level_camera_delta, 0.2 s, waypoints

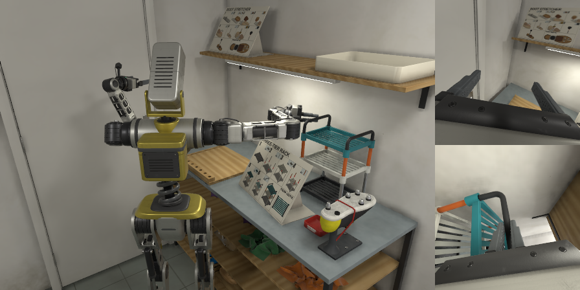R 478 524 1573, 98 5 -20, 3 -100 -7, 14. L -420 339 1735, 47 7 88, 88 7 -47, 110. Base. Camera 914, -1 38 92, 100 3 0

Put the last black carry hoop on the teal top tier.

R500505500500500500486 L500500500 B500500500
